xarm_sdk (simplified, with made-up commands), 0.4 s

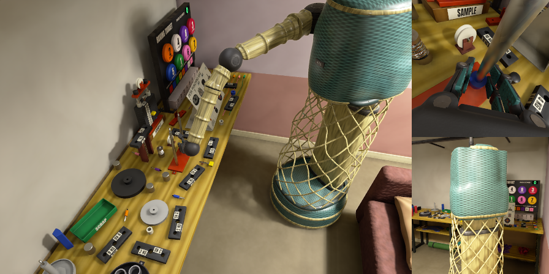R 873 -239 53, -1 -78 -63, -100 2 0, 34. Base. Camera 1127 886 1194, -24 -68 -69, -92 39 -7
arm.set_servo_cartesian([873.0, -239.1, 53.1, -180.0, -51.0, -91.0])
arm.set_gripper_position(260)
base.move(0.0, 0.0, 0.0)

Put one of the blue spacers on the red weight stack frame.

arm.set_servo_cartesian([872.3, -238.8, 44.9, -180.1, -50.9, -90.9])
arm.set_gripper_position(0)
